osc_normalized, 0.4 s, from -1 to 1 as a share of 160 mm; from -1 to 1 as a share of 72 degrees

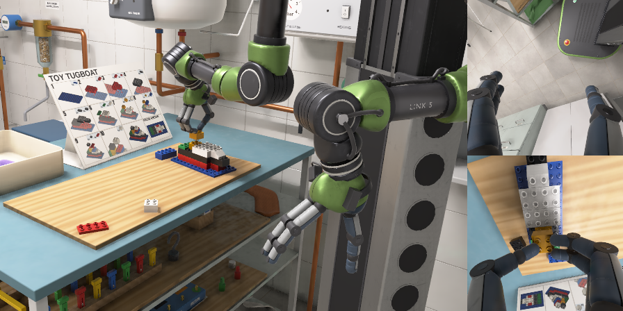R 166 -574 113, 0 0 -100, 85 52 0, 14, tips 0 -16 129, 12 15 130, -12 15 131. L 148 222 140, 28 0 -96, -96 0 -28, 126, tips 0 75 145, 12 -74 147, -12 -74 147. Base. Camera 470 819 529, -28 -90 -32, -96 28 5

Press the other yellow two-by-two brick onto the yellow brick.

[0.003, 0.003, -0.050, 0.003, 0.007, -0.007, 1.00, 0.000, 0.000, 0.000, 0.000, 0.000, 0.000, 0.000, 0.000, 0.000, 0.000, 0.000, 0.000, 0.000, 0.000, 0.000, -1.00, 0.000, 0.000, 0.000, 0.000, 0.000, 0.000, 0.000, 0.000, 0.000, 0.000, 0.000, 0.000]
